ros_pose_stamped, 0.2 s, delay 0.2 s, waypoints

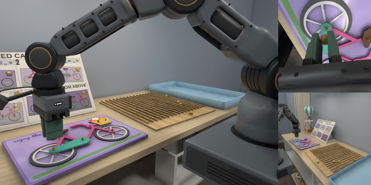R 401 449 78, 0 1 -100, 100 6 0, 14. Base. Camera -81 584 291, 73 -65 -23, -66 -75 2
pose: {position: {x: 0.4013, y: 0.4486, z: 0.0779}, orientation: {x: -0.685, y: -0.728, z: -0.004, w: 0.003}}
gripper: {position: 0.0141}
base: {forward: 0.0000, left: 0.0000, turn_left: 0.000}

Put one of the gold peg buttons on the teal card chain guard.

pose: {position: {x: 0.4041, y: 0.4488, z: 0.0539}, orientation: {x: -0.685, y: -0.728, z: -0.001, w: 0.001}}
gripper: {position: 0.0000}
base: {forward: 0.0002, left: 0.0000, turn_left: 0.000}
